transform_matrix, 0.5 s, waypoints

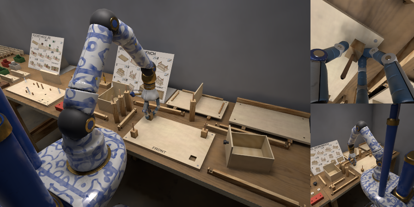R 485 -11 50, -8 -3 -100, 100 -1 -8, 23, tips 0 -38 149, 8 5 147, -9 5 147. Base. Camera -241 -477 697, 71 42 -56, 49 -87 -5
matrix: 0.005 0.997 -0.076 0.485 0.999 -0.008 -0.032 -0.011 -0.033 -0.076 -0.997 0.050; gripper: 0.023; thumb: 0.000 -0.038 0.149; index: 0.008 0.005 0.147; middle: -0.009 0.005 0.147
base: 0.000 0.000 0.000

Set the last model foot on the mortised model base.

matrix: 0.006 0.997 -0.077 0.485 0.999 -0.008 -0.032 -0.011 -0.033 -0.076 -0.997 0.050; gripper: 0.032; thumb: 0.000 -0.052 0.148; middle: -0.009 0.006 0.147
